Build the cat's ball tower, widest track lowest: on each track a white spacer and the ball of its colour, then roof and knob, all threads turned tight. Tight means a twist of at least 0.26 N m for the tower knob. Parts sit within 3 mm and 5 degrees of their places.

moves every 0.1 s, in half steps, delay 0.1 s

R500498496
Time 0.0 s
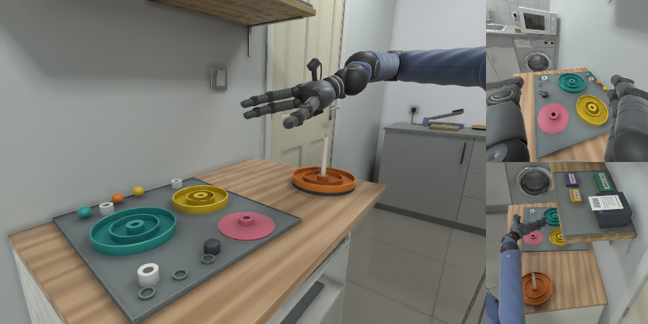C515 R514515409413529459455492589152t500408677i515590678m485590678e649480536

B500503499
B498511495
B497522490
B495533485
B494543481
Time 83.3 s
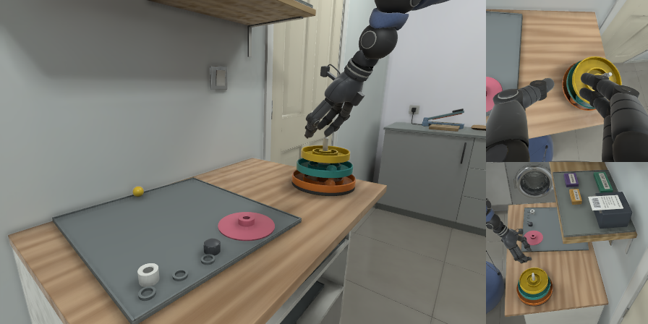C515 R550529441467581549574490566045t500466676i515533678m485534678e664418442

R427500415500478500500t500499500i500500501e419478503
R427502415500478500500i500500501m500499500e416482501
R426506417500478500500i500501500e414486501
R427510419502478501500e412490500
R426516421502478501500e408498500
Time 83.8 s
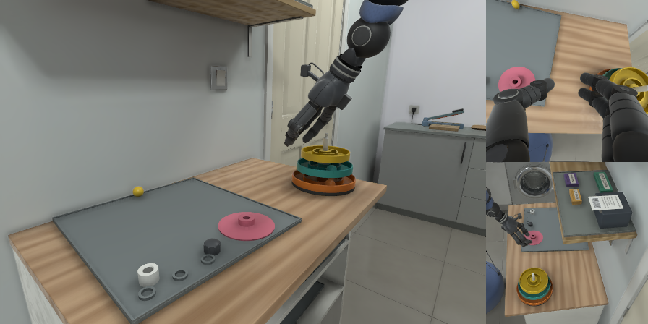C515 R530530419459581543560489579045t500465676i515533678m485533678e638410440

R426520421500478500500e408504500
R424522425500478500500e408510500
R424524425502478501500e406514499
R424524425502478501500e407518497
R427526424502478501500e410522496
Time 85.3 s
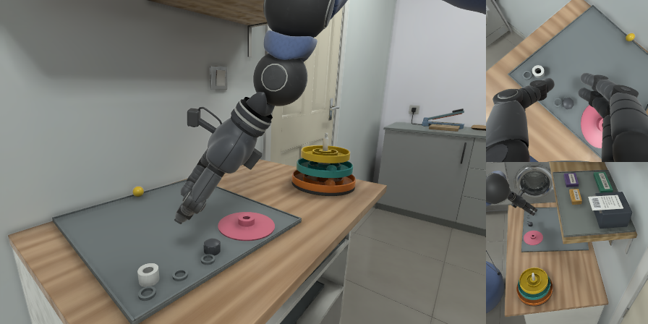C515 R471550361442580517508485598046t500465676i515534678m485533678e563424425

R437530438500490500500
R452530450499494502500
R471530469
R487524486
R498516495
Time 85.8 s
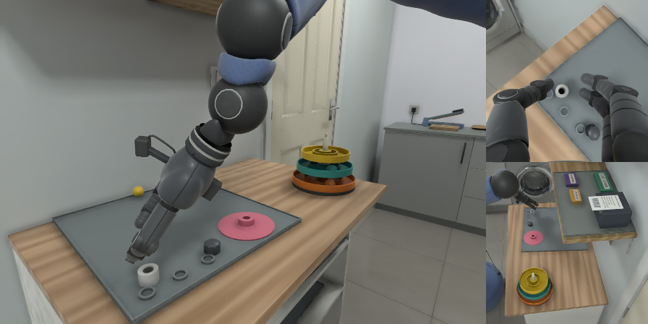C515 R458559349441580513501485599046t500465676i515534678m485533678e550432419

hold
hold
hold
R502516496
R503532495
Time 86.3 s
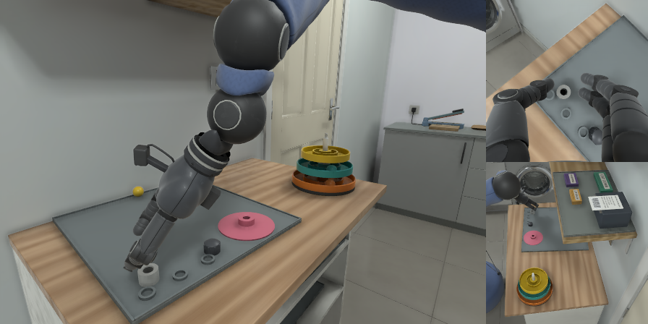C515 R458561348441579513501485599046t500465676i515534678m485533678e549433419

R502540496503498499500
R501536498
R502530496
R502520496e494516503
R499510497e498508504
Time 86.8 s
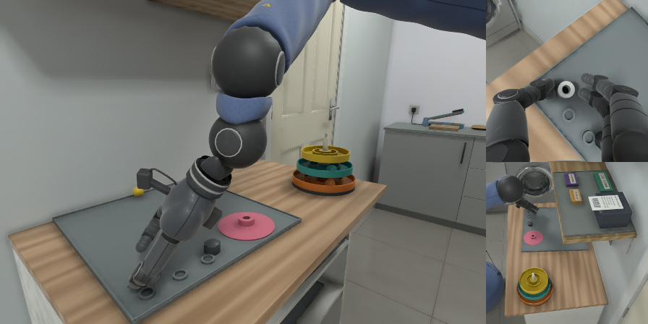C515 R459570348441580513500484599046t500465676i515534678m485533678e545440419

Re501504503
hold
hold
Rt500503500i500496500m500496500
Rt500511500i500488500m500489500
Ri500488500m500489500
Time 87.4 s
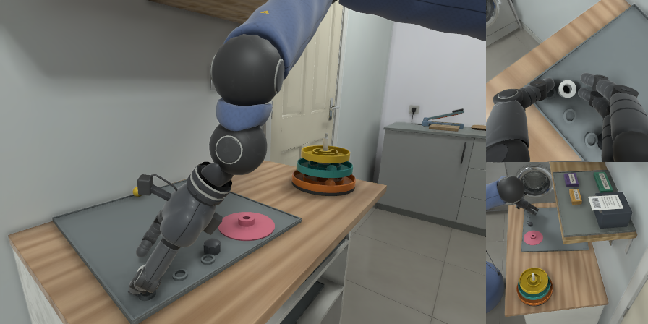C515 R459570348441580513500484599042t500467676i515532678m485531678e545440419

Rt500511500i500489500m500490500
Rt500501499i500498499m500498499
Rt500504498i500498498m500496498
Rt500507497i500497498m500493497
hold
